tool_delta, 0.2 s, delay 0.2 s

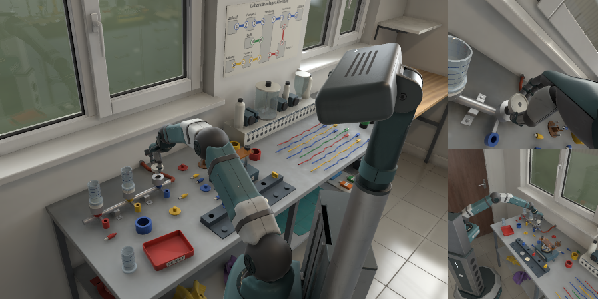R -235 885 1273, 0 100 0, -49 1 87, 42, tips 15 19 124, 22 76 126, 4 76 125. Base. Camera 1025, 3 53 85, 100 -5 0

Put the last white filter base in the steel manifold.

R500499502499500500485t501519496i499487498m501493499
